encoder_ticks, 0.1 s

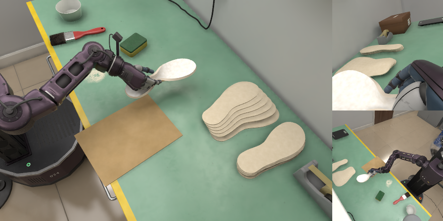R joints 7 64 -14 112 5 -72 142, 515 -440 93, 82 3 -58, 3 -100 0, 22, tips 13 15 105, 13 62 105, 5 37 58, -8 34 51, -18 34 47. Torso joints 553. Camera 270 -912 729, 28 46 -84, 86 -50 2
2130,2781,1891,3326,2106,1229,3659,22,13,15,105,13,62,105,5,37,58,-8,34,51,-18,34,47,553

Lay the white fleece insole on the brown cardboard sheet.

1899,2887,2032,3380,2123,1274,3770,8,13,17,105,13,60,105,5,37,59,-8,34,53,-18,34,47,552
